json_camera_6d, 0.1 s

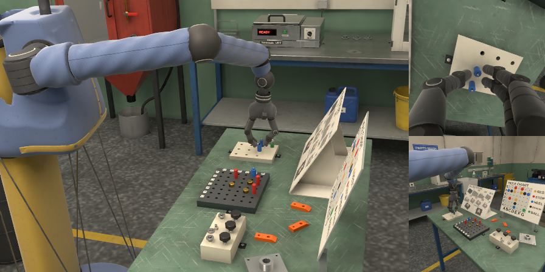R 229 21 2039, -2 91 42, -100 -4 6, 22, tips 0 -23 177, 15 21 178, -15 21 178. Base. Camera 945, -6 -91 -42
{"arm": {"position": [0.229, 0.021, 2.039], "rotation": [-0.069, 0.414, -0.907, -0.998, -0.043, 0.056], "gripper": 0.022, "thumb": [0.000, -0.023, 0.177], "index": [0.015, 0.021, 0.178], "middle": [-0.015, 0.021, 0.178]}, "base": [0.000, 0.000, 0.000]}

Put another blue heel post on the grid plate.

{"arm": {"position": [0.230, 0.033, 2.045], "rotation": [-0.074, 0.409, -0.909, -0.997, -0.044, 0.061], "gripper": 0.016, "thumb": [0.000, -0.020, 0.176], "index": [0.015, 0.020, 0.178], "middle": [-0.015, 0.019, 0.178]}, "base": [0.000, 0.000, 0.000]}
